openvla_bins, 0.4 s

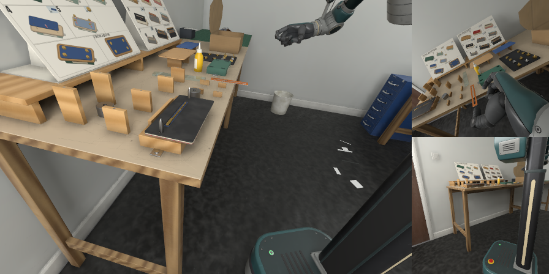R 326 -399 795, -64 71 -30, -72 -44 53, 30, tips 16 16 108, 16 78 109, 6 44 75, -10 40 66, -21 39 59. Base. Camera 1075, 8 -82 -57

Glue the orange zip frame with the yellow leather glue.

128 128 128 128 128 128 255 125 89 124 132 163 125 126 193 152 124 200 157 120 192 154 128 128 128
